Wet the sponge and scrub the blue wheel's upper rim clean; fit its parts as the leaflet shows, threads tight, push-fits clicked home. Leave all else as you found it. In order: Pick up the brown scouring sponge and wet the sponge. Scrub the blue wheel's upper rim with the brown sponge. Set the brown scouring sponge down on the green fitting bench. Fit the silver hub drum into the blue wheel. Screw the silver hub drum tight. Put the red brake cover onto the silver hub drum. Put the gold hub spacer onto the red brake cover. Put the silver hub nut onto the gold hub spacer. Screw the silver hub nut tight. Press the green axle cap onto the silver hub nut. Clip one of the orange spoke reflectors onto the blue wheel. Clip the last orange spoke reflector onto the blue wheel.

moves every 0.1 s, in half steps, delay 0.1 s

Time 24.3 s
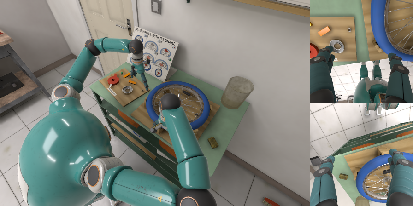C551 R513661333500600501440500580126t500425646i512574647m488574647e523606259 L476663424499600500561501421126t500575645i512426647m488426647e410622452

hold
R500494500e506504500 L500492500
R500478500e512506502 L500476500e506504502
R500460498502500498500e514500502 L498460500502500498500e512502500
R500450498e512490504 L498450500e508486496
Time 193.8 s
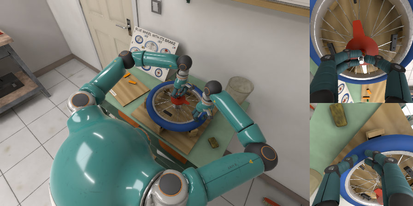C551 R562677366500600500401500487015t500483646i512516647m488514647e587627295 L535670400500600501423501436004t500514629i512493630m488491631e463619419

Lt500502500i500498500m500499500
Ri500501501 Lt500503500i500497500m500497500
Lt500504499i500496499m500496499
Ri500501500 Lt500507501i500490500m500489500
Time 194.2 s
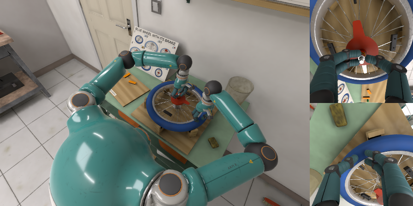C551 R562677366500600500401500487014t500484646i512516647m488514647e587627295 L535669400500600501423501436010t500517630i512491630m488489631e463619419

Lt500507500i500489500m500488499
Lt500503499i500491500m500492499
Ri500501500 Lt500500499i500495500
Ri500499500 Lt500499500
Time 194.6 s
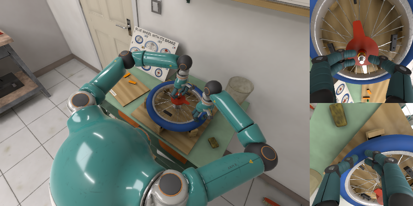C551 R562677366500600500401500487014t500484646i512516647m488514647e587627295 L535669400500600500423501436026t500523629i512480630m488479631e463619419

hold
Lm500501500
hold
hold
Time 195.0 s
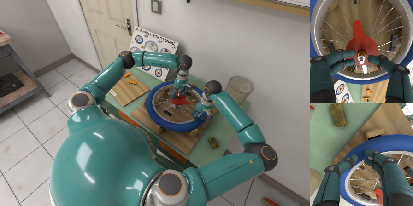C551 R562677366500600500401500487014t500484646i512515647m488514647e587627295 L535670400500600500423500436026t500522630i512479631m488479630e463619419

L500492502
Ri500499500 L500484502
L500478500
L498480500
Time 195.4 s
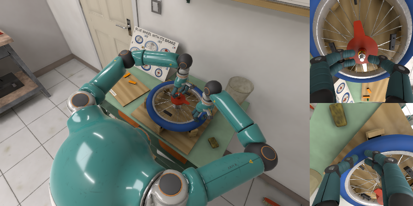C551 R562677366500600500401500487014t500484646i512515647m488514647e587627295 L535666400500600500423501436026t500522630i512479631m488479630e463618419

hold
Ri500499500 L500498500
hold
hold
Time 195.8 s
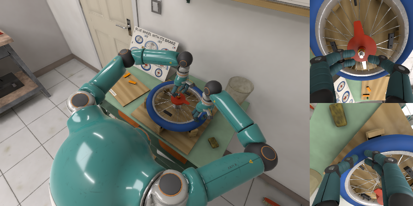C551 R562677366500600500401500487014t500484646i512515647m488514647e587627295 L535665400500600500423500436026t500522630i512479631m488479630e463617418

Lt500502502i500498502m500498502
Lt500513511i500487511m500487511
Lt500531517i500468517m500468517
Lt500543513i500460513m500459513
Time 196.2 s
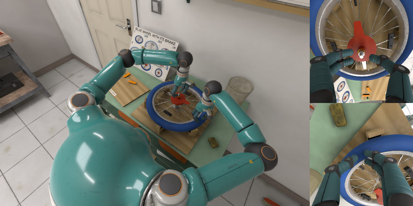C551 R562677366500600500401500487013t500484646i512514647m488514647e587627295 L535665400500600500423500436054t500536641i512465642m488465642e463617418

Lt500535505i500466505m500465505
Lt500523499
Lt500511498i500488498m500488498
Li500493499m500494499
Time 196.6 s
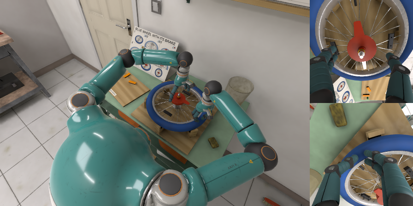C551 R562677366500600500401500487013t500484646i512514647m488514647e587627295 L535665400500600500423500436126t500574646i512430647m488430647e463617418

hold
R500490500t500492500i500509500m500508500 L500490500
R500470500t500487500i500516499m500514500 L500468500
R508444492i500513500m500512500 L490444510500496500500
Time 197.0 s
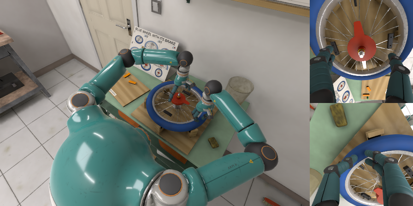C551 R562674366500600500401500487027t500477646i512521647m488521647e587626296 L535662400500600500423500436126t500575645i512426647m488426647e463615418

R523424479i500507500 L471426525500490500500
R545422461e509444456 L449442546500486500500t500491500i500508500m500509500e447460518
R566434442e512444432 L428484566500482500500t500487500i500512500m500512500
R576444432e510458424 L416516575500476500500t500489500i500511500m500511500
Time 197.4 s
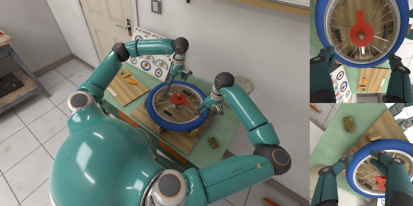C551 R572658357500600500401500487040t500471646i512528647m488528647e589615286 L524651410500600501430501428116t500567646i512434647m488435647e452609422

R578446430e508474422 L414530577498474500500t500492500i500510500m500511500
R580448430e504480430 L414534577498474502500t500494500i500511500m500511500
R582448428e496464430 L414538577500472502500t500494500i500510500m500511500
R580444428e492460438 L416536577500472500500t500494500i500510500m500511500
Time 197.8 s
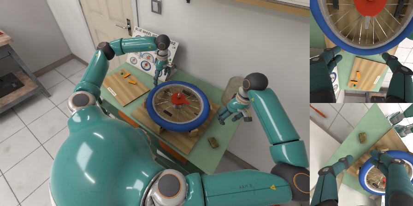C551 R590646342499600500401499487040t500471646i512528647m488528647e589608269 L505658427500600500446500416093t500558646i512447647m488448647e430612427

R578448430e492474446 L414542577500472500500t500493500i500511500m500511500
R578452432e493484460 L416542577500472502500t500492500i500511500m500511500
R576448434e489474466 L418536578500474500500t500492500i500511500m500511500
R566460442498500498500e489476472 L416540575500474500500t500492500i500511500m500512500
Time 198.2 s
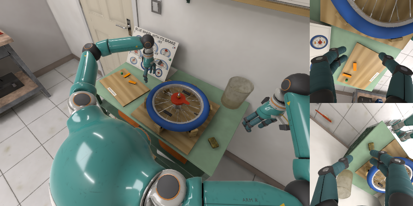C551 R607634326499600500401499487040t500471646i512528647m488528647e588603259 L485667444500600500465500406071t500549646i512459647m488461647e412614427

R547468459 L416538575500472500500t500491500i500512500m500512500
R529482477 L416540577500472500500t500491500i500512500m500512500
R510492492 L418538578500472500500t500490500i500512500m500506500
L416540577500472502500t500488499i500506499m500506499
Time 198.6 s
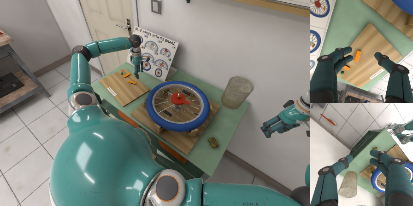C551 R614630320500600500401500487040t500471646i512528647m488528647e587601257 L466676461500600499486499401047t500538646i512473647m488474647e401616425

L416540577500474500500t500488499i500505499
L416540577502474500500t500495500i500502500m500501500
L416540575502474500500t500494499i500507499m500506499
L416540575500476500500t500497500i500501500m500501500
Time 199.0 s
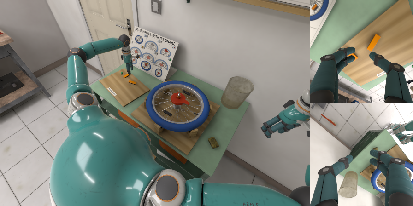C551 R614630320500600500401500487040t500471646i512528647m488528647e587601257 L447685478500600499507499400032t500528645i512479647m488477646e396619424

L420538574500480500500
L432532562502486500500t500491497i500505498m500506498e514514506
L451522545502492500500t500498500i500498500m500499500
L471512529t500496499i500502499m500503499
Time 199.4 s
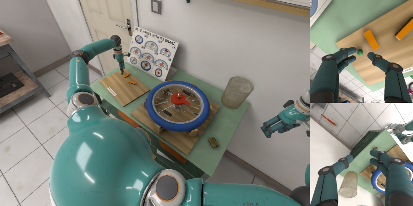C551 R614630320500600500401500487040t500471646i512528647m488528647e587601257 L432692491501600499518499402022t500521644i512482645m488481645e399623425

Lt500502502i500496501m500497501
hold
L500500500
hold
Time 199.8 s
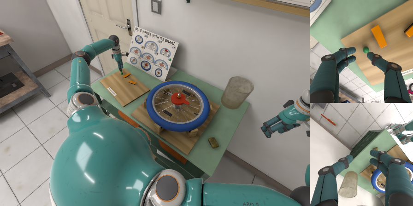C551 R614630320500600500401500487040t500471646i512528647m488528647e587601257 L430692493501600500518500402027t500523646i512478646m488479646e399624425

hold
hold
hold
L502500490500504502500
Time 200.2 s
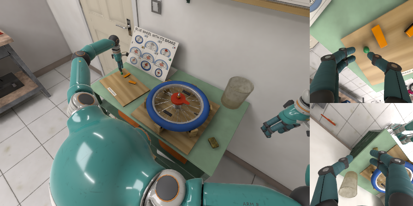C551 R614630320500600500401500487040t500471646i512528647m488528647e587601257 L430693493500600500518500402027t500523646i512478646m488479646e399624425

L503502480500510502500
L503518482500512500500
L502534488500510500500
L502536494
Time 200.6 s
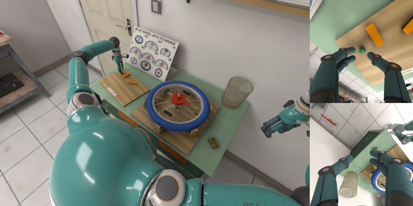C551 R614630320500600500401500487040t500471646i512528647m488528647e587601257 L431696489499600500511500401028t500523646i512478646m488479646e397624424

L500526498
L500514500
R500500498 L500504500
hold
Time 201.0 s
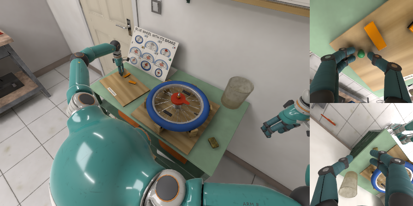C551 R614630320500600500401500487040t500471646i512528647m488528647e587601257 L431700489499600500510500401027t500523646i512478646m488479646e397625424

Lt500495500i500504501m500503501
Li500504500m500504500
Lt500494500i500505500m500505500
Lt500494500i500506500m500505500
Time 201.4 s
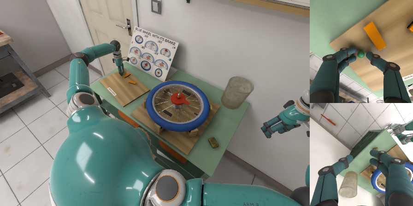C551 R614630320500600500401500487040t500471646i512528647m488528647e587601257 L431700489499600499510500401020t500519646i512481647m488482647e397625424

Lt500494500i500505500m500505500
Lt500494499i500505500m500505500
Lt500493499i500506500m500505500
Lt500498499i500501500m500505500
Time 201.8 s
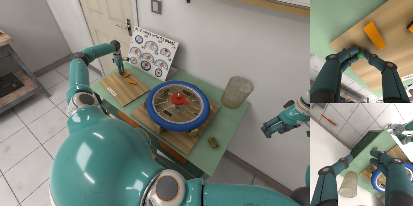C551 R614630320500600500401500487040t500471646i512528647m488528647e587601257 L431700489499600499510499401011t500515646i512486647m488487647e397625424

Lm500505500
Lt500496498i500504498m500502499
Lt500490497i500508498m500504498
Lt500486494i500511496m500508496
